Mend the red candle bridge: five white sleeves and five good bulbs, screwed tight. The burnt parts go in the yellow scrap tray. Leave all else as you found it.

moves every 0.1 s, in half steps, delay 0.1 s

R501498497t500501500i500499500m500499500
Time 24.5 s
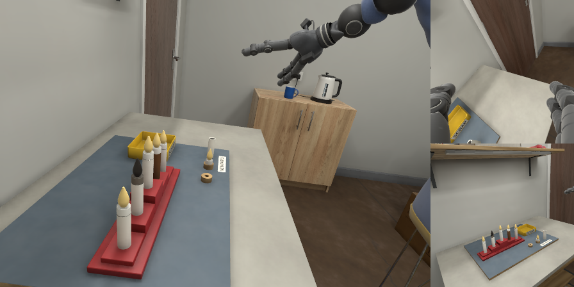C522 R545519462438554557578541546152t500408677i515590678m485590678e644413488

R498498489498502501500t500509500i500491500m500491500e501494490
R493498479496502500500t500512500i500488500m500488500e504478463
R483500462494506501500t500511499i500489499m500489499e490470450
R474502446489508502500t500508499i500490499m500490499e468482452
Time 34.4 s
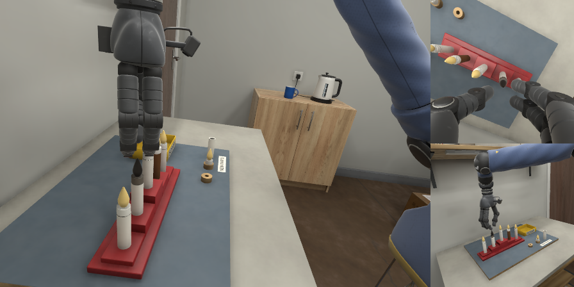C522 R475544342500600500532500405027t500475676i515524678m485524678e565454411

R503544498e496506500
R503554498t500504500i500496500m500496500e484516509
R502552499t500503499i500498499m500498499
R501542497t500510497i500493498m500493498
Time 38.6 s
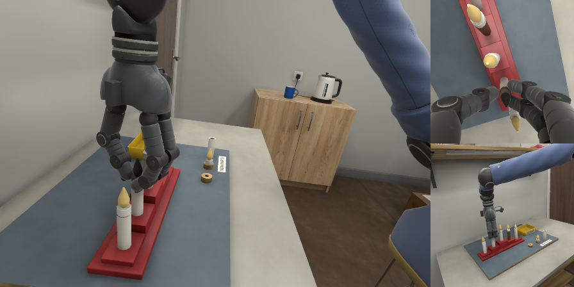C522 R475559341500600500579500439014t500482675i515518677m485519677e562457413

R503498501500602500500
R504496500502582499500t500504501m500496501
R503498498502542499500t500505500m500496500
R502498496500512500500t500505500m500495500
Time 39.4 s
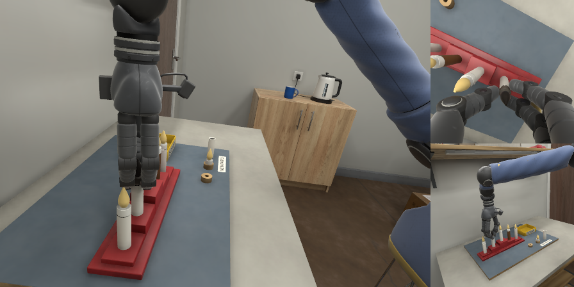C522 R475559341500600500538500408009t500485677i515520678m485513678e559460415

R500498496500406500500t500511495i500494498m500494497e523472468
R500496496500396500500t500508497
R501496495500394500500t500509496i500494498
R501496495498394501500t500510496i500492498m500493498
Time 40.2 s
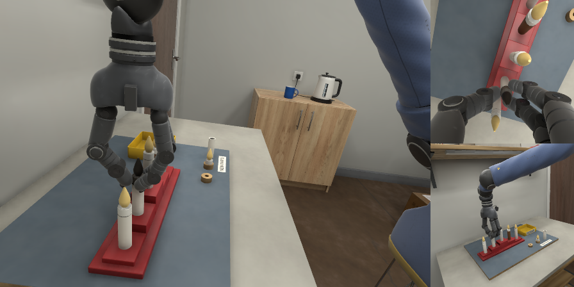C522 R474558339500600500591500542005t500487676i515519677m485511677e572447402

R505498497498404501500t500507497i500494498m500496498
R503498498501440502500t500501500i500499500m500499500
R500498500501484502500t500499500i500501500m500501500e490508503
R500498500498536501500t500498500i500502500m500503500
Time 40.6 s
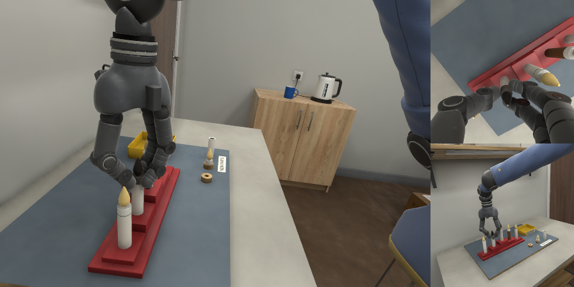C522 R475558339500600501562499578007t500487677i515520678m485512677e576444398

R498498501498572501500t500496500i500503500m500504500
R500498500500592500500t500493500i500505500m500507500
R503498501502606499500t500493500i500505500m500507500
R503498501502612499500i500502500m500506500
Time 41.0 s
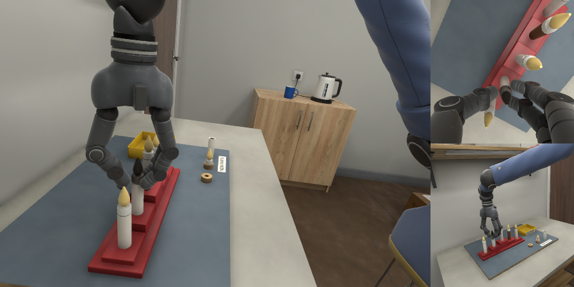C522 R474559340500600500598500522019t500480677i515525678m485519677e569450406

R503496501502610499500i500498501m500503501
R504496502502608499500i500496500
R504498502502606499500i500496500e469534518
R504498500502604499500t500505500i500495500m500495500
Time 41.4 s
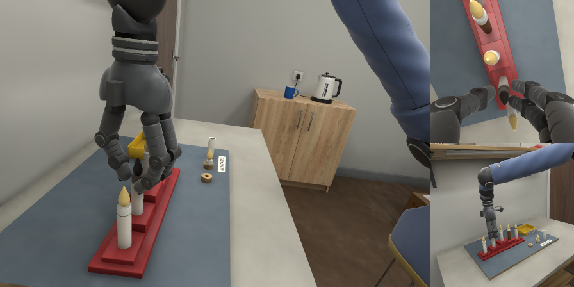C522 R475558341500600500587500451022t500478677i515523678m485522678e564455412

R504496500500602500500i500495500m500494500
R504498500500592500500t500505500i500495500m500494500e476532514
R503498498502554499500t500499500i500495500m500494500
R504498495502516499500t500499500i500495500m500494500
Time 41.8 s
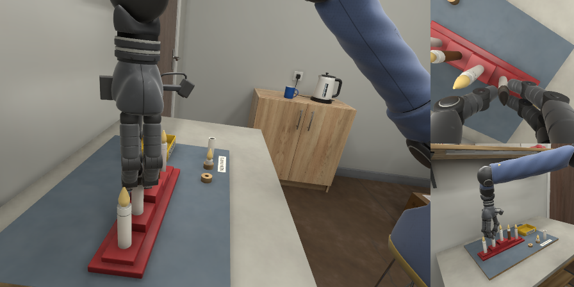C522 R475559341500600500535500406012t500482677i515517678m485516678e558462417

R504498495500502500500i500495500m500494500
Ri500495500m500494500
Ri500498500m500495500
R502498499500490500500t500506498i500497498m500497498e501496490
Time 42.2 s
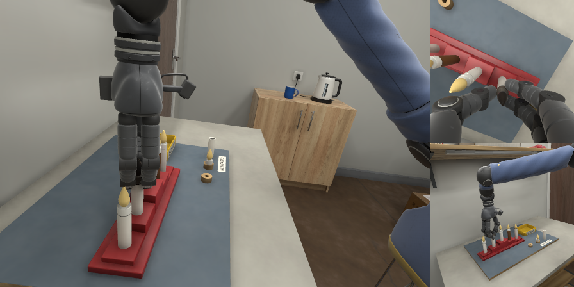C522 R475559341500600500532500405009t500480677i515513679m485510679e558462416

R502498499500450500500t500510496i500494496m500494496e516480479
R503498498500412500500t500513495i500490496m500492496
R502496496500396500500
R502496496500394500500t500511496m500493497e524472474
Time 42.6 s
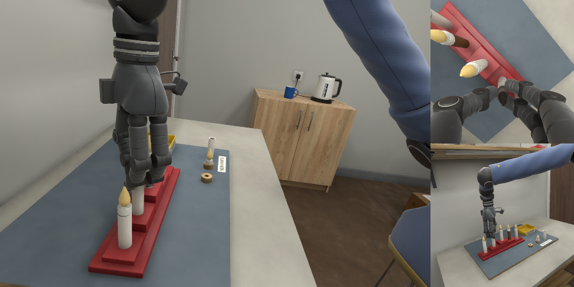C522 R475559341501600500577500437006t500482676i515513678m485509678e563457412

R502496496499392503500i500490496
R503498498499392503500e528472472
R502498499498390501500
R502498499500390500500
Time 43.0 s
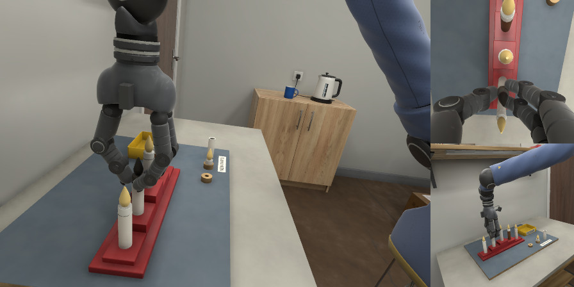C522 R475558340500600500600500504006t500482676i515513678m485508677e568451408

R502498499498388501500
R502498499498394501500t500508497i500492497m500495498
R502498499498428501500t500503499i500497499m500498499
R501498497499470503500t500499500i500501500m500501500
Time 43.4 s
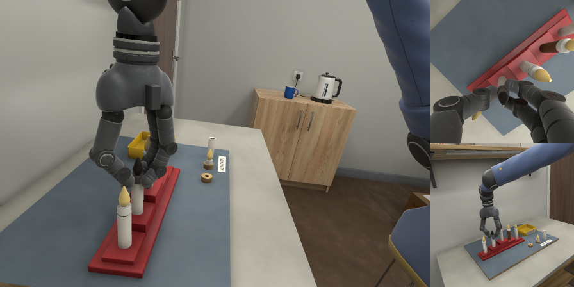C522 R475558340500600500564500577006t500482676i515513678m485509678e576445401

R499498498501522502500t500498500i500502500m500502500e478516515
R499498498500566500500t500497500i500503500m500503500
R498500501500588500500t500496500i500504500m500504500
R498498501500602500500t500496500i500506500m500510500
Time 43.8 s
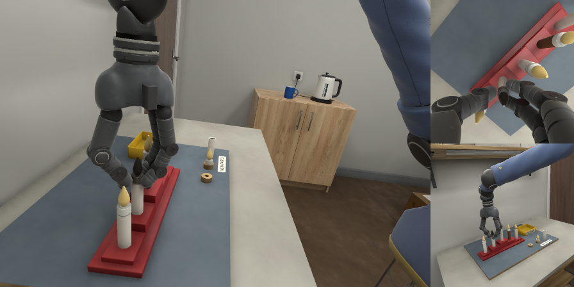C522 R475559341500600500588500548013t500479676i515517678m485513678e571448406

R500496500502610499500t500499500m500511500
R500498500502610499500m500509500e466536517
R502498499502606499500i500501500m500503500
R503498501502606499500m500499500
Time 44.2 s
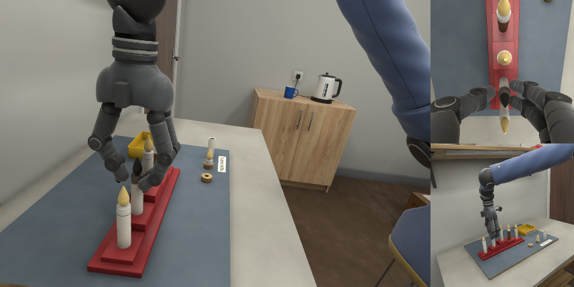C522 R474558341500600500594500467022t500478676i515521678m485523678e564455412

R503498501500604500500t500502500i500498500m500496500e471534517
R504496500500604500500t500503499i500498499m500499499
R507496500502600499500t500502500i500498500m500498500
R504498500502566499500t500503499i500498499m500498499
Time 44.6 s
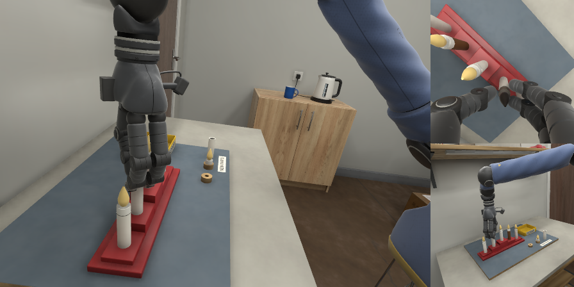C522 R475558342500600500551500414018t500479676i515520678m485520677e560460416

R502500499500526500500t500500501i500499501m500500501
Rt500501500i500499500m500499500
Rt500499501i500500501m500500501
Rt500502500i500498500m500498500
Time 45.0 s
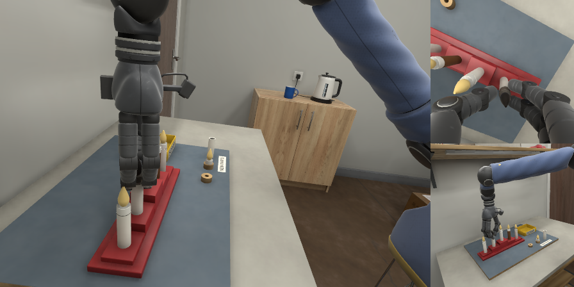C522 R475559342500600500532500405016t500480676i515519678m485519678e557463418

R502496496t500504500i500495500m500496500e499496487
Rt500505500i500494500m500495500e504490484
R502496496t500505500i500495500m500495500e502496487
R501498497500500500500t500499500i500500499m500495500
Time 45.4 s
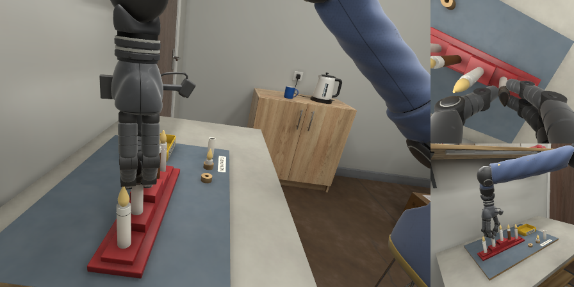C522 R475558342500600500532500405009t500483677i515515679m485515678e559461417

Rt500502499i500498499m500499500
R502500499500496500500t500507497i500494497m500497498
R501500497500466500500t500512495i500491497m500495497
R500498496500426500500t500513495i500489497m500492497
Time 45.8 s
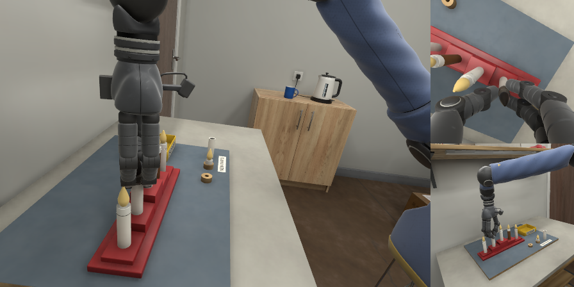C522 R475558342500600500537500407008t500484677i515515678m485514678e559461416

R501498495500402500500e519474473
R501498495501398502500m500493498
R501498495499394503500i500490496
R500498493498390501500e525476472
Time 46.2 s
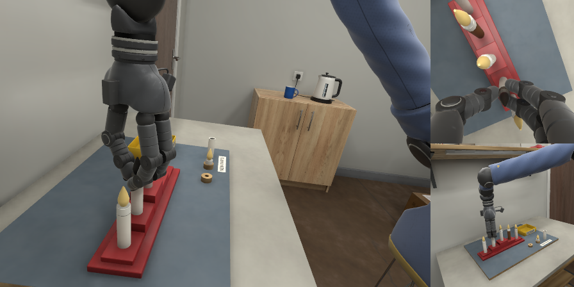C522 R474558341500600500594500465006t500484676i515514678m485513677e565454410

R501498495500390500500
R503500494500392500500
R503500494498392501500
R503500494498390501500
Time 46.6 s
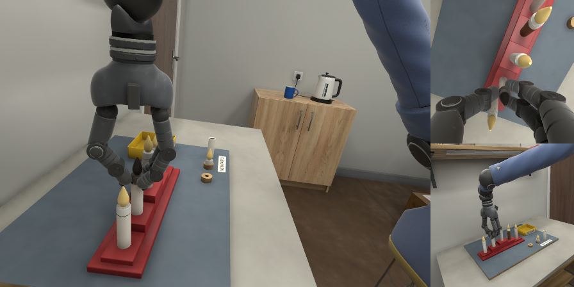C522 R474558340501600500589499546006t500485676i515514678m485513678e571448403

R504500495498412501500t500506498i500495498m500497499
R504500495498452501500t500499500i500499500m500499500
R502500496498502501500t500498500i500501500m500501500e486510512
R501500497501550502500t500497500i500502500m500503500e469524527
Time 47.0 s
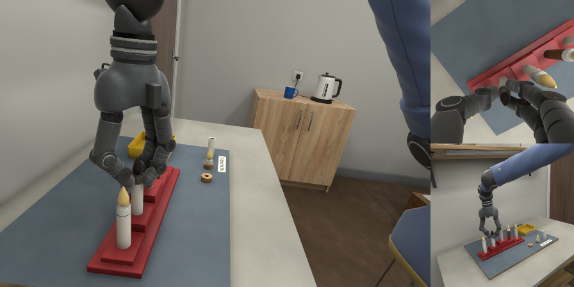C522 R475558340500600500565500576009t500483677i515515678m485514678e574446401

R498500501501580502500t500496500i500504500m500504500
R501500502500600500500t500495500i500506500m500506500
R501498502500612500500i500506500m500506500
R499496503500612500500i500503500e466536524
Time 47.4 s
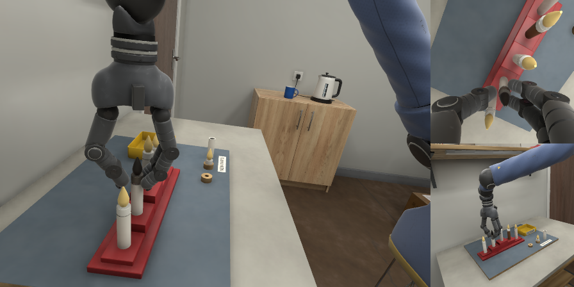C522 R474558340500600500599500515019t500478677i515521678m485520678e567452409

R502496503502608499500m500502500
R505496501502598499500i500499500
R504498500500588500500m500499500e478524510
R503498501500584500500t500504500i500495500m500496500
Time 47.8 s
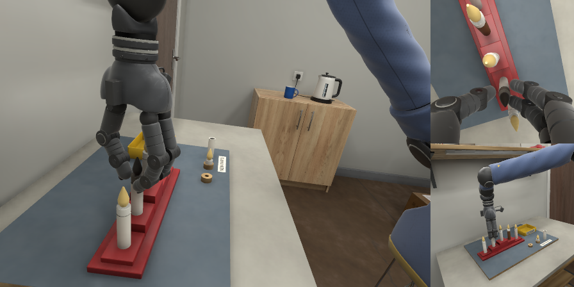C522 R474558341500600500582500443021t500478677i515521678m485522678e562457414

R504496500502590499500t500505500i500494500m500495500e477526508
R504498500502594499500t500505500i500494500
R503500498500566500500t500505500i500494500m500495500
R502500499t500505500i500500499m500495500
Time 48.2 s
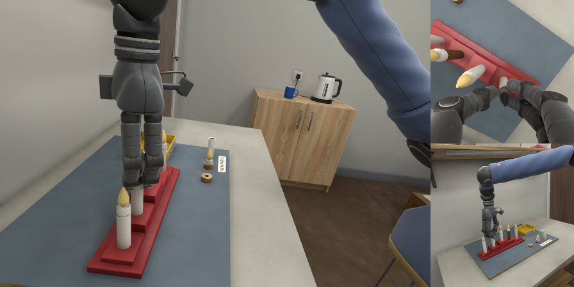C522 R475559342500600500533500406010t500483677i515515679m485516678e558462417

Rt500499500m500495500
R502498499502500499500t500502499i500496499m500499499
Rt500506497i500492498m500497498
R502498499500496500500t500509496i500490497m500495497e502498492
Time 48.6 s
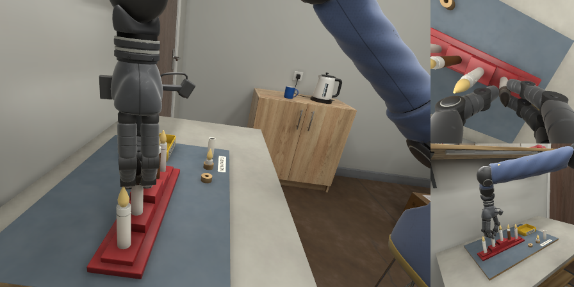C522 R475558342500600500532500405009t500484677i515515678m485515678e557463417

R501498497500464500500e516482484
R500496496500426500500t500508497m500494498
R500496496500402500500t500509497i500491497e522474471
R500498496498396501500t500510496i500490497m500493498
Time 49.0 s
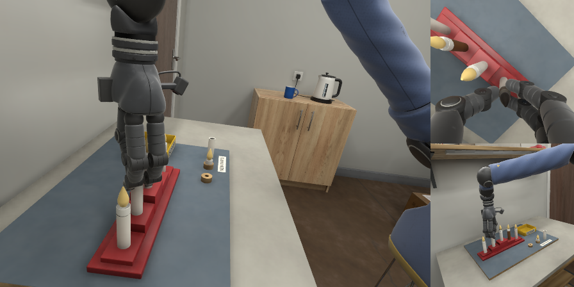C522 R474558341501600500572500431007t500485676i515515678m485514677e562457412

R500498496499394503500t500511496
R500498493499392503500m500493497e527472466
R500498493500390500500i500490496
R503498494500388500500
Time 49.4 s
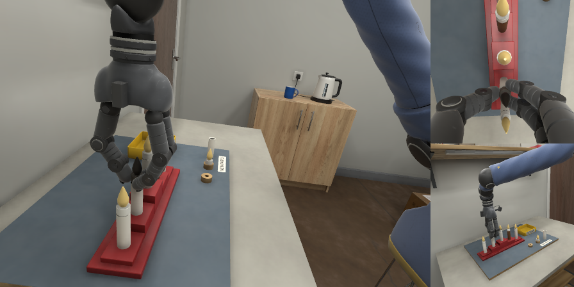C522 R474558341501600500600499507006t500485676i515514678m485514677e569450405

R503498494498390501500
R503498494498388501500
R504498495498410501500t500505498i500495498m500496499
R504498495498452501500t500499500i500499500m500499500
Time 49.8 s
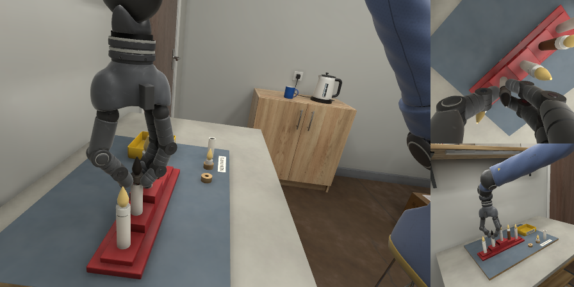C522 R474558340501600501566499575006t500485676i515515678m485514677e575445399

R502498499498502501500t500498500i500501500m500501500e485512513
R500498500500552500500t500497500i500502500m500503500e469524527
R500500500500582500500t500497500i500504500m500504500
R502498499501598502500t500495500i500506500m500506500
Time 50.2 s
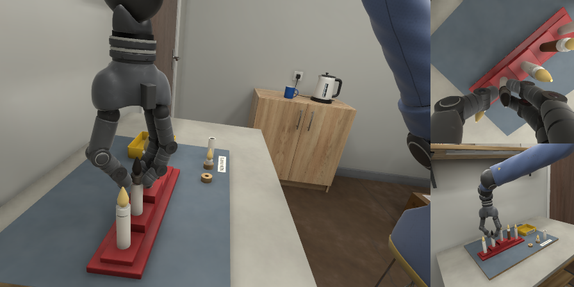C522 R474558340500600500584500554012t500482676i515517678m485517678e571448404

R503498501501608502500i500506500m500505500
R504496502502610499500i500503500m500502500
R502498503501608497500
R503498501502606499500t500499500i500499500e469536518
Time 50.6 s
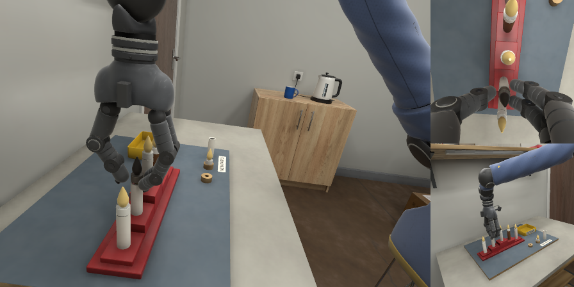C522 R474558341500600500597500474021t500478676i515522678m485521678e564455411

R503498501502604499500t500501500
R504496500500604500500t500505500i500494499m500496500
R504498500500602500500e474532515
R504498500502582499500t500505500i500495500m500496500
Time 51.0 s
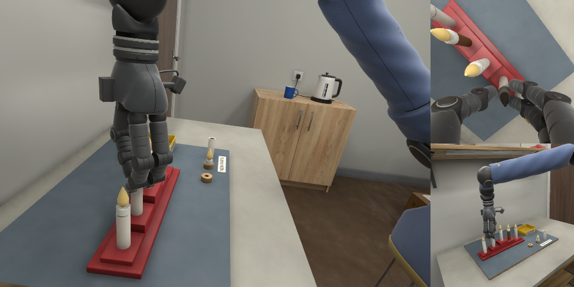C522 R474558341499600500558500418016t500481676i515519678m485519678e559460416

R503498498502542499500t500505500i500496500m500496500
Rt500502500i500501500m500496500
Rt500499500m500496500
R503498498500500500500t500501500i500499500m500500499
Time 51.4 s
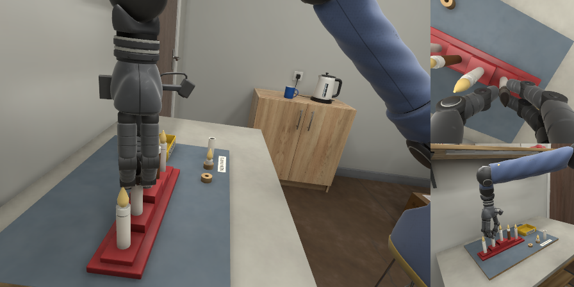C522 R475558342500600500533500405010t500483677i515517678m485515678e558463417

Rt500506498i500495499m500498499
Rt500510496i500492498m500495498
R501498497500480500500t500507497i500495498m500496499e506490487
R500498496500440500500t500507497i500495498m500495498
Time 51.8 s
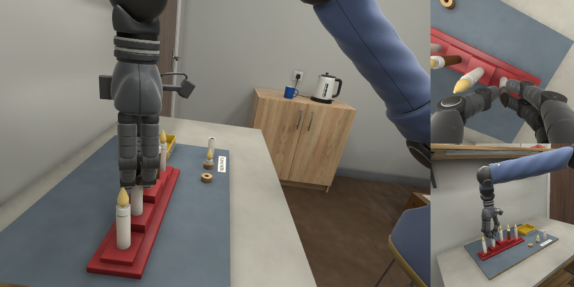C522 R475559342500600500538500408007t500485676i515515678m485515678e558461416

R500496496500410500500t500508497i500494498m500495498e520474475
R500496496500398500500t500510497i500493498m500494498
R501498495499396503500t500511495i500492497m500493497
R501498495498392501500t500511495e526474473
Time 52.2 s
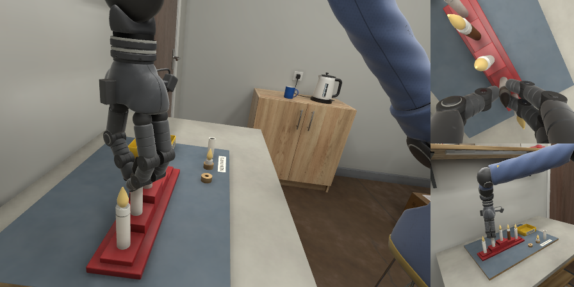C522 R474558341500600500590500457007t500485676i515515678m485514677e564455411

R501498495500390500500
R503496494501390502500i500492497
R504498495498390501500
R504498495498388501500
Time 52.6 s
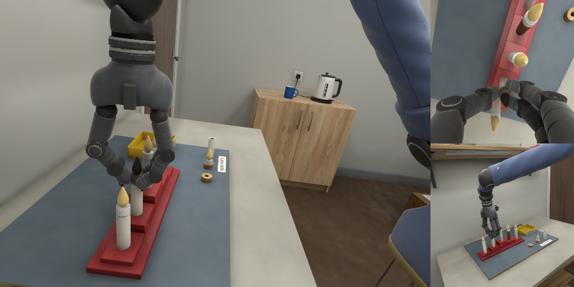C522 R474558340501600500592499540006t500485676i515514678m485514677e571448404

R504498495498400501500t500508497i500494498m500495498
R503498498498434501500t500502500i500498500m500498500
R502498499500480500500t500499500i500501500m500501500e494506501
R500498500501532502500t500498500i500502500m500502500
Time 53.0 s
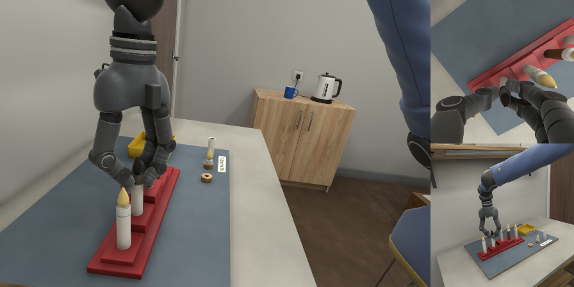C522 R475558340500600500562500578008t500484677i515515678m485515678e574446401

R500498500500570500500t500497500i500504500m500504500
R500498500500592500500t500496500i500505500m500504500
R500498500500606500500
R502496499500610500500i500502500
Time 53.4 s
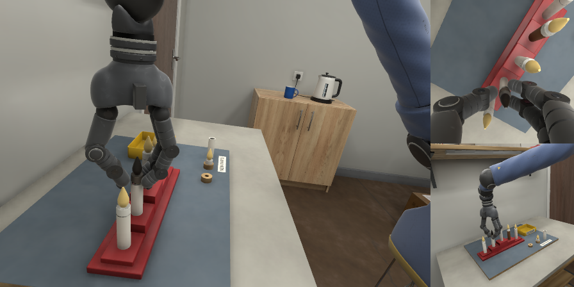C522 R474558340500600499597500524016t500480677i515520678m485519678e568451408

R503496501502608499500t500498500
R503498501502602499500
R503498501502592499500t500498500i500501500m500501500e474530510
R504498500502584499500t500501500i500500501e483518503
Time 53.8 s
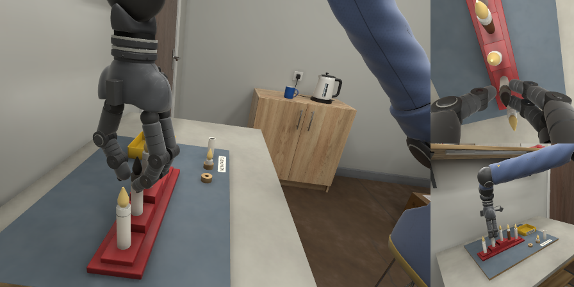C522 R474558341500600500586500449019t500478677i515520678m485520678e562458413

R504498500502588499500t500505500i500496500m500496500
R504498500500596500500i500495500e476530511
R503498501500580500500t500505500i500494500
R504496500500540500500t500505500i500499500m500496500
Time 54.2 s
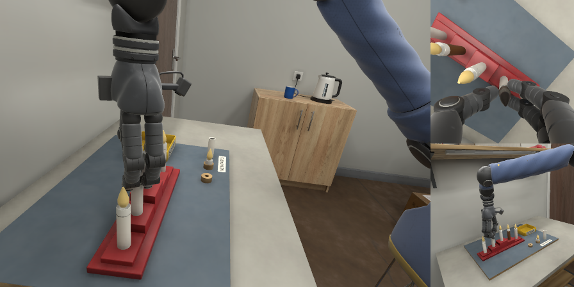C522 R475558341500600500537500407011t500483677i515517678m485517678e558462416

R502498496500510500500t500502500i500501500m500496501
Rt500499500
R502498496502500499500t500503499i500497499m500500499
Rt500508497i500493498m500497498
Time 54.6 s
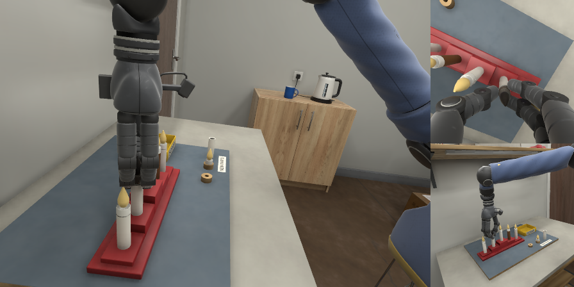C522 R475558341500600500532500405010t500483677i515518678m485514678e558462416

R502498499t500511496i500492497m500495497
R502498499500480500500i500492497e507490492
R502498496498438501500
R501498495500404500500t500509496i500491497e522472474
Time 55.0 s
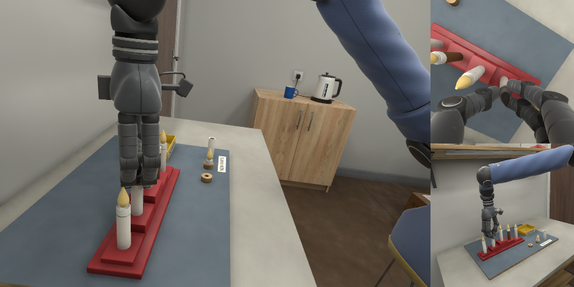C522 R475558341500600500552500414007t500485677i515517678m485513677e560460415

R500498496500394500500t500511496i500490497m500495498
R501498495500394500500t500511495m500494498
R501498495498394501500e527472471
R501498495498390501500i500489496
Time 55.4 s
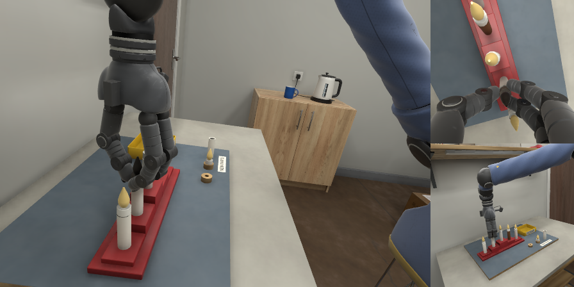C522 R474558340501600500598499479006t500486676i515517678m485513677e566452408

R504498495499390503500
R504498495499390503500
R505498497498388501500
R503498498498402501500t500507498i500493498m500496499
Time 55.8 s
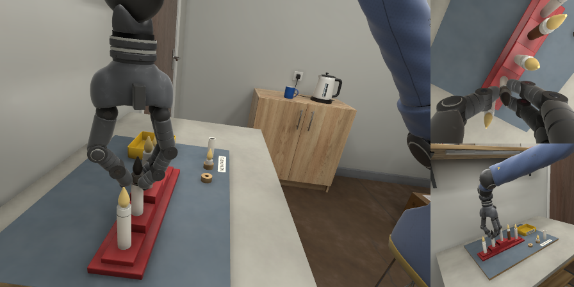C522 R475558339500600500580500560006t500486676i515516678m485513677e573446401

R503498498500438500500t500502500i500498500m500499500
R502498499500484500500t500499500i500501500m500501500e492508502
R500500500498538501500t500498500i500502500m500503500
R498500501500574500500t500497499i500504499m500504499
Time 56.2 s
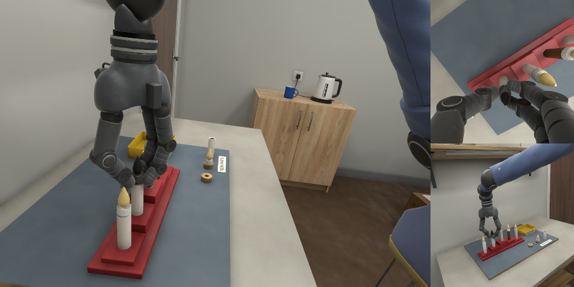C522 R475558340500600500571500571009t500484677i515518678m485514677e573446402

R498498501500594500500t500495499i500505500m500505500
R500498500501606502500t500495500m500506501
R501496502503610501500i500501500
R503496501502610499500m500502501
